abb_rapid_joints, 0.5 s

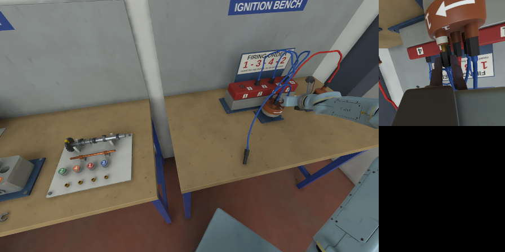R joints 13 48 30 82 51 18 83, 773 149 145, 61 56 -56, -66 75 2, 15. Torso joints 486. Base. Camera 4 228 630, 54 37 -76, 56 -83 0
MoveAbsJ [13.3,48.5,30.0,82.0,51.5,18.4,83.3], vmax, fine, tool0;
g_MoveTo 15.2;
Set_torso [485.9];
Set_base [0.0,0.0,0.0];

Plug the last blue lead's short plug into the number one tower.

MoveAbsJ [12.5,50.4,29.1,81.8,51.4,17.5,82.8], vmax, fine, tool0;
g_MoveTo 0.1;
Set_base [0.0,-0.1,0.0];
